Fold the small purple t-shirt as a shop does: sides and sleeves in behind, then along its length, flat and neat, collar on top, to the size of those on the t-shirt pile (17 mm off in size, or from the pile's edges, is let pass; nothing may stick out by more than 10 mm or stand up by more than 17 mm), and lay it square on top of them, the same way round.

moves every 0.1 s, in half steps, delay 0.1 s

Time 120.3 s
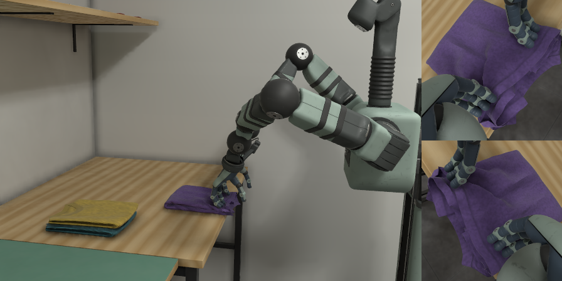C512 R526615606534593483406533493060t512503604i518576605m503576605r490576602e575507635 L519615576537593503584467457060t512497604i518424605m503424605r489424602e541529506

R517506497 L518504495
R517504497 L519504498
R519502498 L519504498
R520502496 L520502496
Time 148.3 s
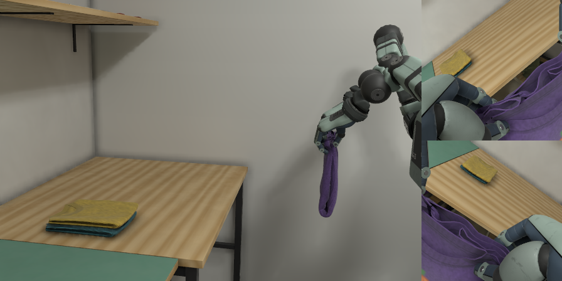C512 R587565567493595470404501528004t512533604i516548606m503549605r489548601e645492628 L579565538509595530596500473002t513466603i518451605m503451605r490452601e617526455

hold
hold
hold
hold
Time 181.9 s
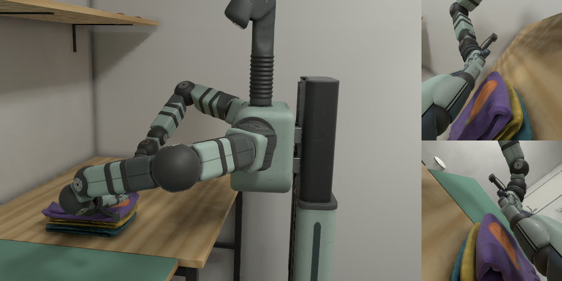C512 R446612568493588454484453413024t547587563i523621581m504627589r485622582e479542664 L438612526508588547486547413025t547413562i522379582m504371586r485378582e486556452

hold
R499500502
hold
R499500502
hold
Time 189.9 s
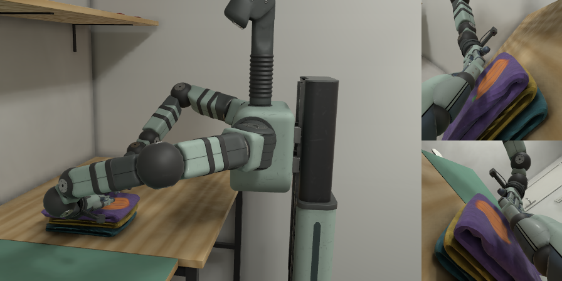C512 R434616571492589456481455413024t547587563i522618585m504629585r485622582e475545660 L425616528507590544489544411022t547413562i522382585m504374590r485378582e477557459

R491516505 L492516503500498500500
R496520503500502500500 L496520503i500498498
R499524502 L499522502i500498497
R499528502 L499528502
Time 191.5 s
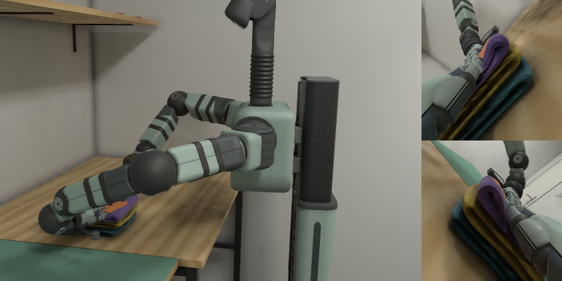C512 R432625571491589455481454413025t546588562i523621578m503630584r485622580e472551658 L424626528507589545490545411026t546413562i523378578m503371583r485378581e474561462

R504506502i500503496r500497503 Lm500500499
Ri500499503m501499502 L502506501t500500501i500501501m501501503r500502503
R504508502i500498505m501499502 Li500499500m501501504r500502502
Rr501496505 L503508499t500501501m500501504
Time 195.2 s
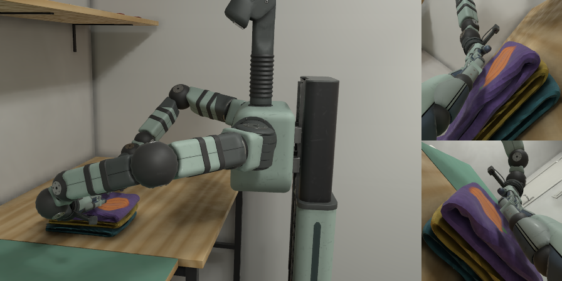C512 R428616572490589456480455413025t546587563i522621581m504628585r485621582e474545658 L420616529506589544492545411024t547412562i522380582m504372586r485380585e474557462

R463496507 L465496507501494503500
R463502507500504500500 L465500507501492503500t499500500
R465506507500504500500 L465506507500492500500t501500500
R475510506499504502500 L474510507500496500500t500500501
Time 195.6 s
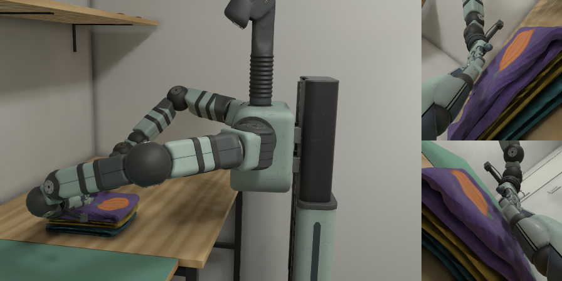C512 R419617573489589456477455414025t546587563i522621581m504629585r485621582e472547656 L411617530503589545497545411024t547413562i522380581m504372586r486380585e470558466

R488514503 L488514505
R495518502 L497516501499498502500t499500500
R499522502 L502522501
R502526501 L502526501
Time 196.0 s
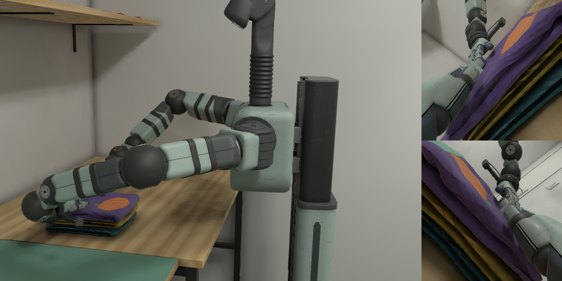C512 R418621573488589456477454414025t546587563i522621581m504629585r485621582e471550655 L410620531502589545497545411024t546413563i522380581m504372586r486380585e469560468

R502530501 L501530503
R502524501 L502522501
L502510501
hold
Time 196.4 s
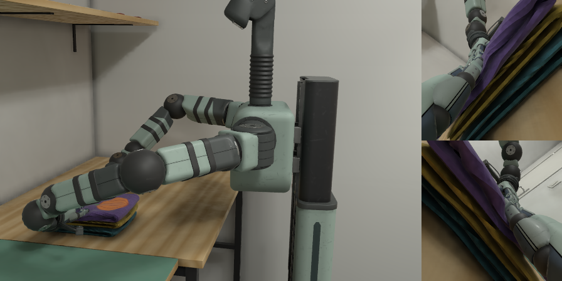C512 R418625573488589456477454414025t546588562i522621581m504629585r486622582e470553654 L410625531502589545497545411024t546413562i523380581m504371586r486380584e468563469

Rt501500500r499500500 L502500501500500500500r499497496
hold
R502504501t501499501 L502502501r499497495
R502506501t501499501 L502506501r499497495
R502506501r499499501 L502506501t501500501r499498496
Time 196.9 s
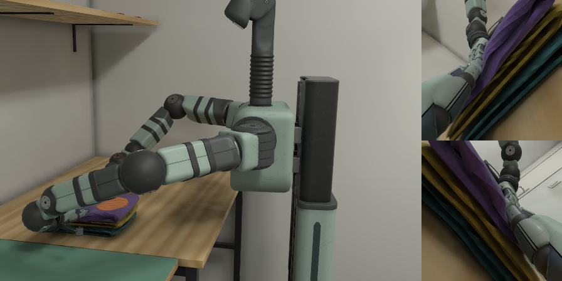C512 R418625573488589455477454414025t547588562i522621581m504629585r485622581e470554654 L410625531502589545497545411024t546413562i523380581m504371586r485379582e468563469

R502506501i500499501 L502504501r499498495
R502508501r500499500 L502506501i500500501r499498495
L502506501r499498494
L502506501r499497493
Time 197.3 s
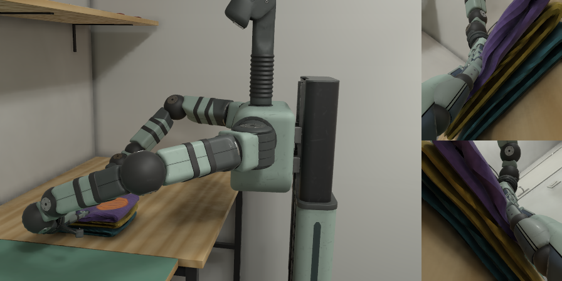C512 R418626573488589455477453415025t547588561i522621580m504629585r485621582e470554654 L410626531502589545497546411025t546412562i523378580m504371585r485376580e468564469

R502508501t500498502i500498502m500499501 Li500502502r500498494
R502510501r500500501 L502506501r501501501
Rt501498503 L502508501r501503506
Li500502502
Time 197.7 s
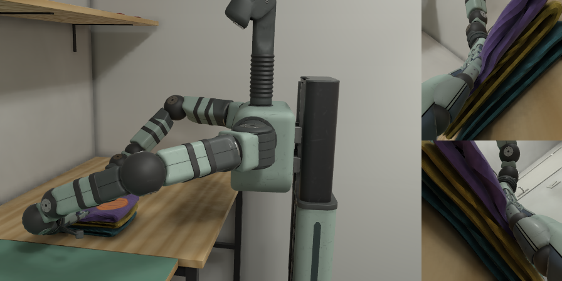C512 R418626573488588455477453415025t546588561i522621581m504629585r485622581e470554654 L410626531502589546497546411025t546412562i522379580m504371585r485376576e468564470

Lm499501502
R503510504m499499501 L502508501t501502502i500502503
Ri500498502 Lr500501502
Li500503504m500502502r500502502
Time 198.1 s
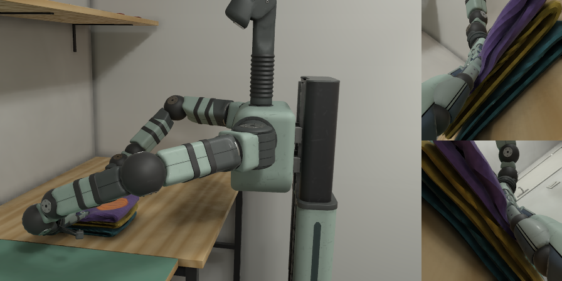C512 R418626573488588455477453415025t547588562i522621581m504629586r485622582e470555654 L410626531502589546497546411025t546412562i522378580m503370585r485377580e468564470

Li500503503
Lt502502502i500503503r500502502
Rt500498503i500498503
Lt502502502i500503503
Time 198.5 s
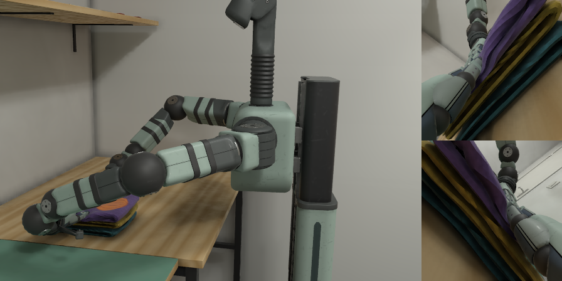C512 R418626573488588455477453415025t547588562i522621581m503629586r485622582e470555654 L410626531502589546497546411025t546413562i522379581m503371585r485378581e468564470

R502498501 L502496501
R501480503 L502476501m500502502
R501468503t501498503i501498502 L500464500r501501502
R502464501t501499501 L502458501t500501501m500500499r501500500
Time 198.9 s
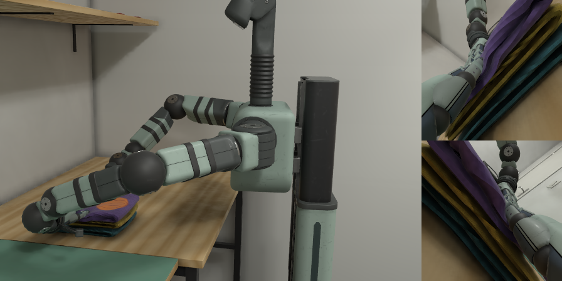C512 R418623573488589456477454414025t547586564i522619583m503628586r485622582e471551654 L410624531502589545497546411024t547414564i522381583m503372587r485379583e468562469

R502468501t500501499i500501499m501501499 L502464501t499499499i500499499r500499499
R500474500t500502498i500502498 L499474502i500498498r500498498
R488480501500502500500 L487482505500496500500t499498499r499498497
R474486503500506500500 L474484507502494501500
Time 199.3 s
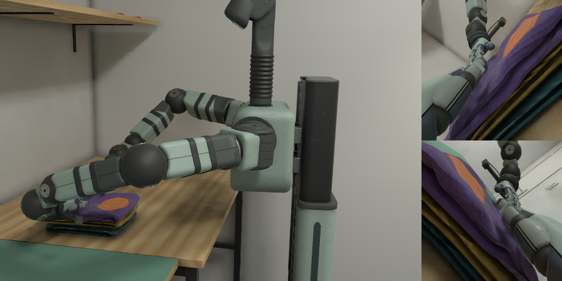C512 R417617573488589456477454414025t547587564i523620582m504629585r485622582e471548655 L409617531502589545497545411025t547414563i522380582m503372585r485378582e468559468

R467492504500508500500 L467490508502492501500m500500501
R467496504500506500500 L465496507500492500500r500501500
R467500504500506500500 L464502509500492500500m500499500r500500501
R467506504500508500500 L466506510501492503500t501500500
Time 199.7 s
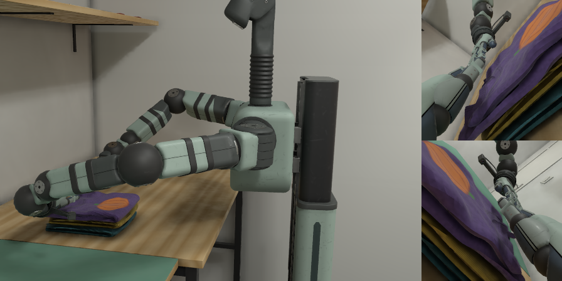C512 R409616574486589457472455415025t547587563i523620582m504629585r485622582e470549652 L401616532499589546503546411024t546413563i522380582m503371586r485378582e465560473

R476512504 L477510506501492503500
R489514504 L489512504500496500500r500500499
R497516501499502502500 L497516501t498499500r500499498
R500520500 L501522503m500500499
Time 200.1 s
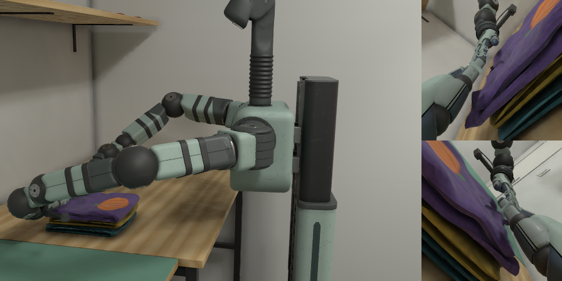C512 R405619575485589457469454416025t547587563i523620582m504629585r485622582e468552650 L397619533497589546506546411025t547413563i522380582m503370585r485379583e463563476

R502528501 L502528501t499500500r500499499
R502532501 L502528501m500501500r500498498
R502522501 L504522502t501500500r500499498
R502508501 Lm500500501r500498498
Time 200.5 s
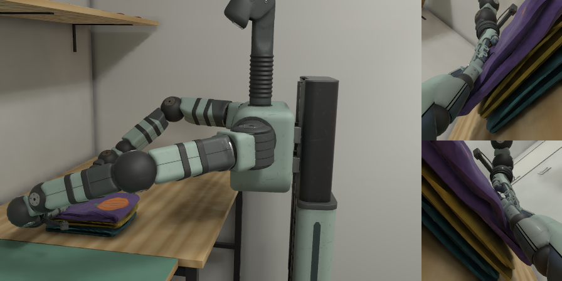C512 R405625574484589457469454417025t547587563i523620582m504629585r485622582e468556649 L397625533497589546506546411024t546413563i522380582m503371585r485378582e462566478

Lr500499499
Rt499500500 Lr500501500
Lr500501501
hold
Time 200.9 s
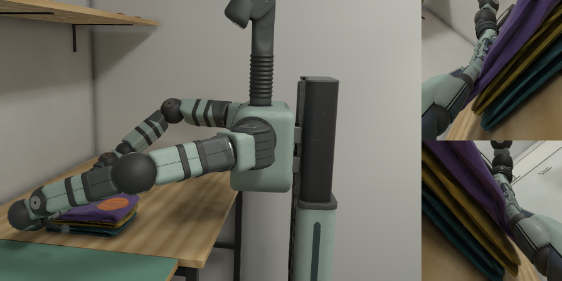C512 R405625574484589457469454417025t547587562i523620582m504629585r485622582e468557649 L397625533497589546506546411024t547413563i522380582m503371586r485378582e462566478

R502502501 L502502501
R504504502 L502506501
R504506502 L502508501
R502506501 L502508501
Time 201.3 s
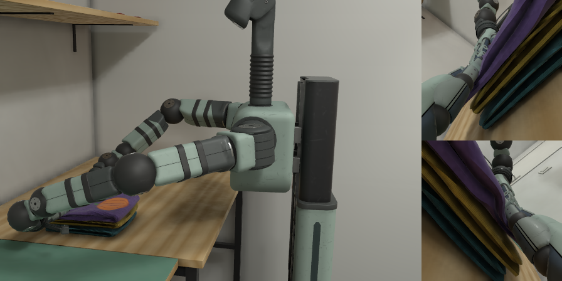C512 R405626575484589457469454417025t546588562i523620582m504629585r485622582e468557649 L397626533497589546506546411024t547412562i522380582m503371586r485378582e462567478

R502506501 L502506501
R502508501 L502506501
Rt501500501 L502506501
R502508501i499500500 L502506501
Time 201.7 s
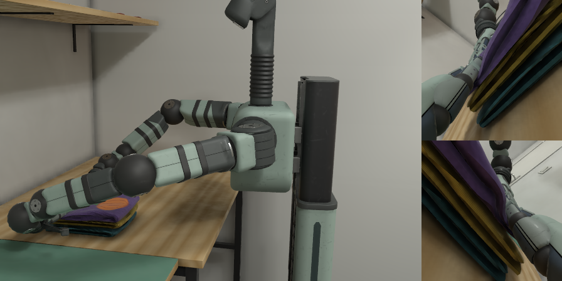C512 R405626574484589457469454417024t546588561i523621582m504629585r485622582e467558649 L397627533497589546506546412024t546412561i522380581m503371586r485378582e462568479

Rt500499502 L502506501t500501502
R502508501 L502508501
R502510501t500498503 Lt500502502
L502508501t501502503
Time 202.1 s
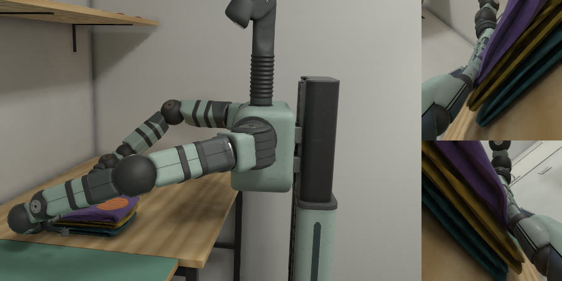C512 R405626574484589456469453417024t546588561i522621581m504629585r485622582e467558649 L397627533497589546506547412024t546412561i522379581m503371586r485378582e462568479

Lt501502503
Rt501498504i500499500 Lm500500499
hold
L502510501t501503503
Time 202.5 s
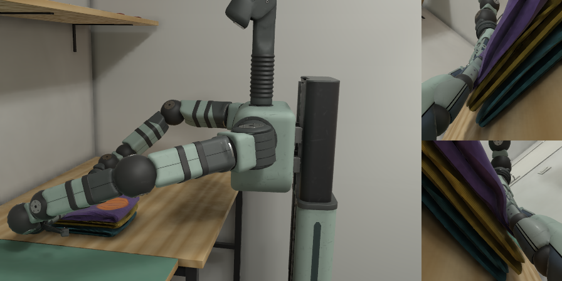C512 R405626574484588456469453417024t547588562i522620581m504629585r485622582e467558649 L397627533497588547506547412024t547412561i522379581m503371585r485378582e462568479

R501512503 Lt502503503m501500500
Rt500497504 Lt501503504m500500501
Ri500500501
Rt501497504
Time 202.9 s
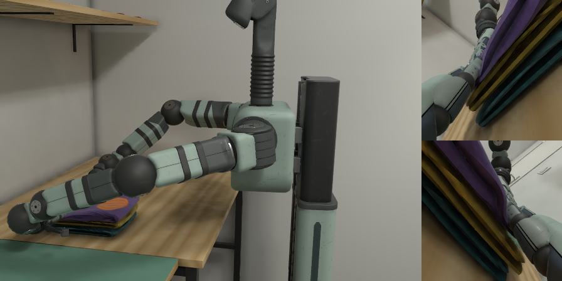C512 R405626574484588456469453417025t546588562i522620581m504629585r485622582e467558649 L397627533497588547506547412025t546412562i522379581m504370585r485378582e462568480

Lt502503504
hold
hold
R502502501 L503498499m500501500
R503484504t501497504 L503480499t501503504m500500499
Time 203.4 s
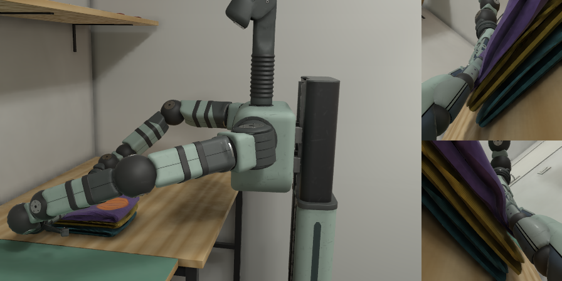C512 R405626574484588456469453417025t546587562i522620582m504629585r485622582e467558649 L397627533498588547506547412025t547413562i522379581m504371586r485378582e462568479

R503472504 L503466499m500500499
R505464503 L504460497
R507464504t500500499i500500499 L506460496t500499499
R508468506t500502497 L507468495t499498497
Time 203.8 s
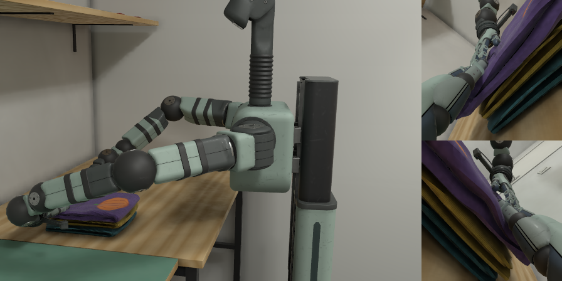C512 R405620575484589457469454417028t547585566i522620582m504629585r485622582e469552651 L397620533497589546506546411027t548415566i522380581m504371585r485378582e463563476

R515474514 L511474483
R528478529t500502498 L516478468t499498498
R541482544 L525480450
R552482557i500500501 L531482437500502500500
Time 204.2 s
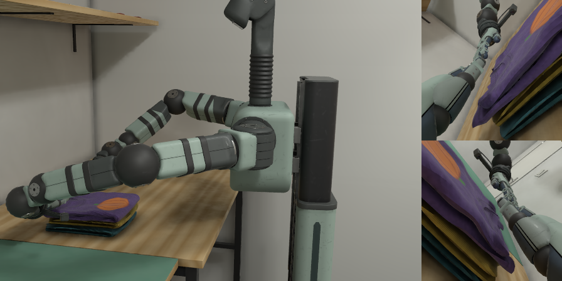C512 R409615579484589457469454417025t548587563i522620581m504629585r485622582e473547657 L399615528497589546506546411025t547413563i522380581m504371585r485378582e467559470

R556486559 L532484431
R552490557 L530488434500502500500
R548494552 L527494440500502500500
R543496548 L525496445
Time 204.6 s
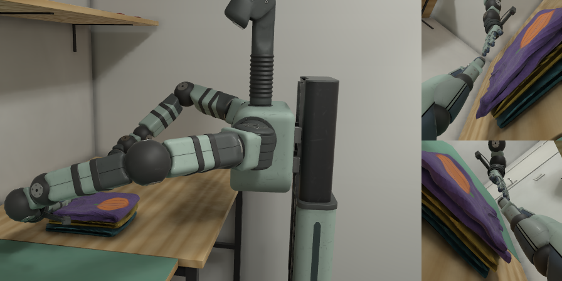C512 R421613593484589457469454417025t547587563i522620582m504629585r485622582e482542668 L406612512498589546505546411024t547413563i522380581m504371585r485378582e473556463

R541496544e537498538 L523496449
R540496542i500500499 L522496451500502500500
R538498541 L521496452
R536498540 L522498455
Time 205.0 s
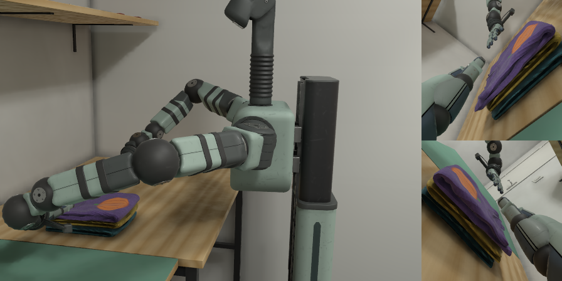C512 R430612602484589457469454417025t547587563i522620582m504629585r485622582e490541676 L410612501498588547504547412024t547413563i522380581m504371585r485378582e477555459

R528500529 L517498466
R514500513
Ri500500501
L502500501
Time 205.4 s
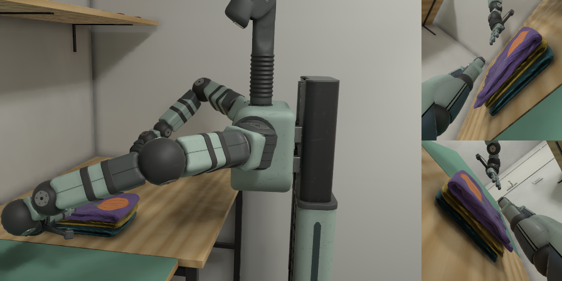C512 R433612606484589457469454417025t547587563i522620581m504629585r485622582e494540679 L412612496498589546504547412024t547413563i522380581m504371585r485378582e478554458

hold
R490500484502498501500 L499500520499502502500
R472502457502496501500 L491502551497504501500
R459504442503494499500i500500499 L484506570496506500500
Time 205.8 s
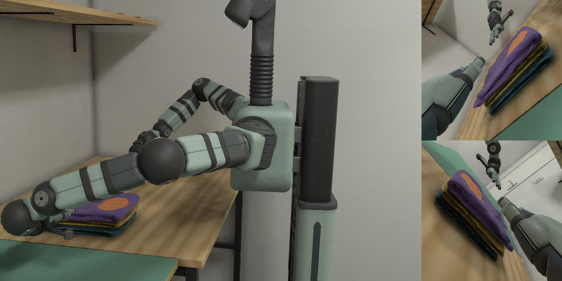C512 R430612601484589458471455416025t547587563i522620582m504629585r485622582e490540675 L411612501498589546502546411024t547413563i522380581m504371585r485378582e477554459

R457508441503494499500 L484508570
R462508446504496500500 L488508565497504501500
R468508451504496500500 L492506558497504501500
R473508456502496501500 L491508551497504501500
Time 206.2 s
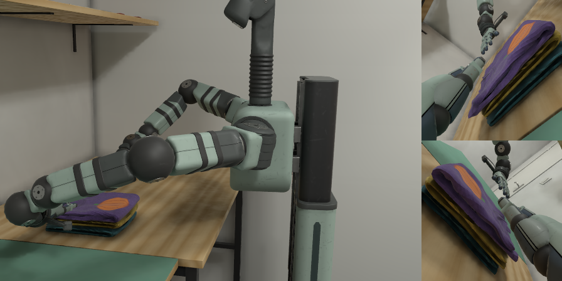C512 R422614591487590459473457414025t547587563i522620581m504629585r485622582e479541665 L408614514500590544499544410024t547413563i522380581m504371585r485378582e472555465

R474512463500496500500 L491510545497502501500
R477512469i500500501 L493512537497502501500
R484512474502498501500 L496512531
R489514481502498501500 L498514523
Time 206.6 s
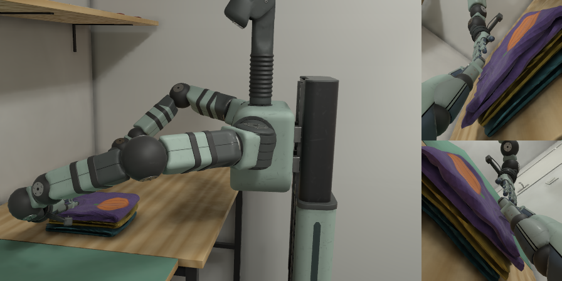C512 R416617583488591460475458413025t547587563i522621581m504629585r485622582e473545658 L406617522501591542498542409024t547413563i522380581m504371585r485378582e468556469

R493516488 L498514517
R495518491 L500518513500502500500
R496520494500500500500i500500499 L500520509
R497518496 L501518507
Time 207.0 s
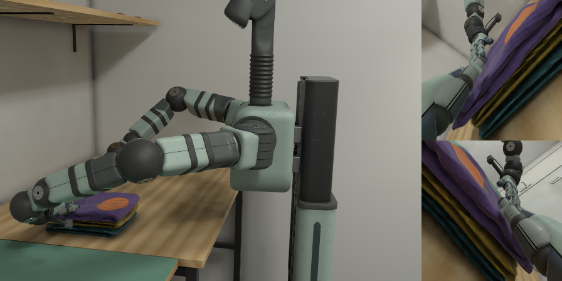C512 R415621580489591460476459412025t547587563i522620582m504629585r485622582e471548655 L405621526501591542497542409024t547413563i522380581m504371585r485378582e466559472

R500512500 L503512504
R502508501 L502506501
R502506501 L502504501
Ri500500501 L502504501
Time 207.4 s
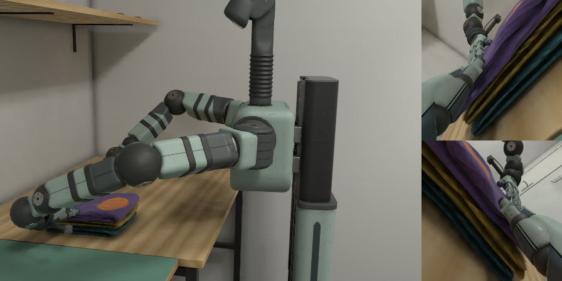C512 R414624580489591460476459412025t547587563i522620581m504629585r485622582e470550654 L405623526501591542497542409024t547413563i522380581m504371585r485378582e466560472

hold
hold
Rt499500500
hold
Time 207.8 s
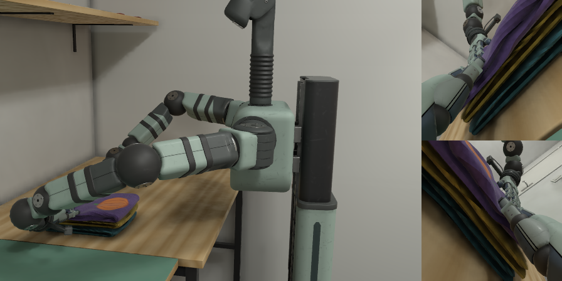C512 R414624580489591460476459412025t547587563i522621581m504629585r485622582e470550654 L405624526501591542497542409024t547413563i522380581m504371585r485378582e465560472

hold
R499500502 L499498502
R497500501
R497500501 L498498504
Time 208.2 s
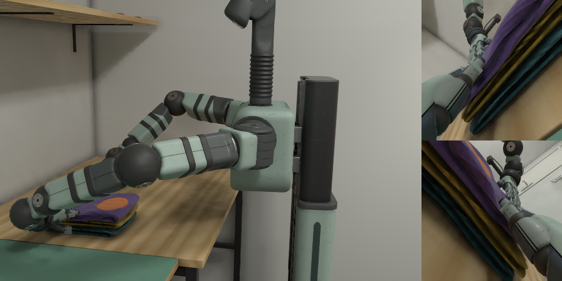C512 R414624580489591460476459412025t546587562i523621581m504629585r485622582e470550654 L404624526501591542497542409024t547413563i522380581m504371585r485378582e465560473

R497500501 L496498503
R496500503
L497498501
R497498501 L497498501
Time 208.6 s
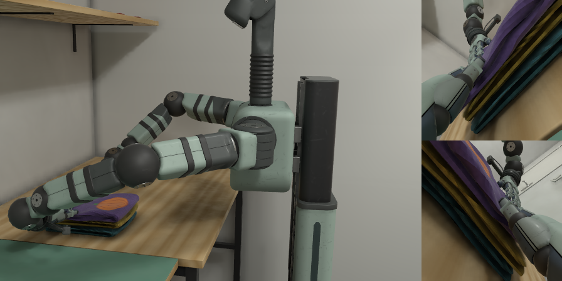C512 R413624580489591460476459412025t547587562i523621581m504629585r485622582e470551653 L403624526501591542497542409024t547413563i522380581m504371585r485378582e465561474

R497498501 L499498502
hold
Ri499499500
L502498501
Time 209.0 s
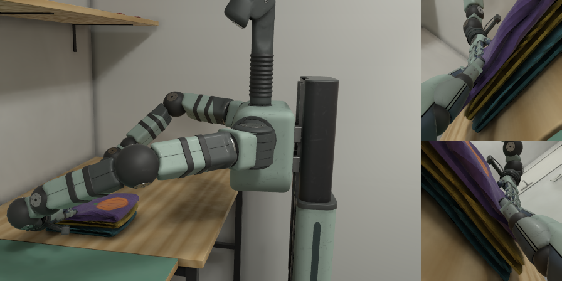C512 R412624580489591460476459412025t547587562i522620581m504629585r485622582e470551653 L403624527501591542497542409024t547413563i522380581m504371585r485378582e464561474

hold
hold
R502502501i500499501 L502500501
R502504501i500499502 L502504501
R502506501 L504508502
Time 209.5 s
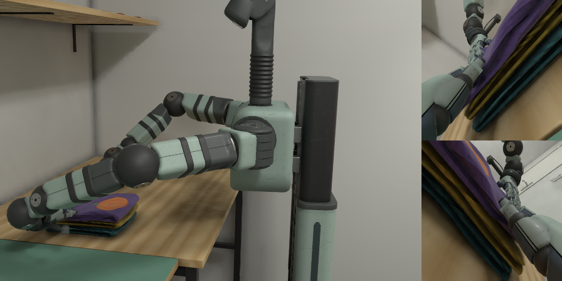C512 R412624580489591460476459412025t547587562i522620581m504629585r485622582e470551653 L403624526501591542497542409024t547413563i522380581m504371585r485378582e464561474

R502506501 L504508502
R502506501 L502506501m500500501
Rm499499501
R499504502 L499502502
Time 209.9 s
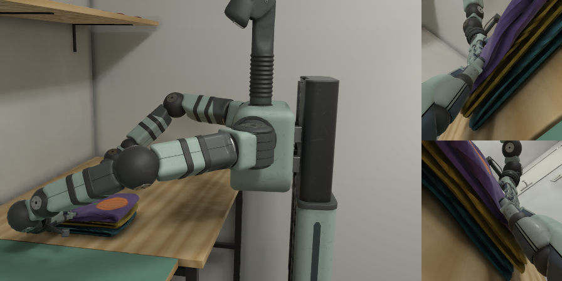C512 R412625580488591460476458412026t546587562i522621581m504630585r485622582e470552653 L403626527501591542497542410025t547413562i522379581m504370585r485378581e464562475

R496504503i500498502 L496500503
R496504503503500499500t499500500 L496500503m500501500
R496504503t498500500m499499502 L496500503
R496504503 L497500501m500501500r500501501
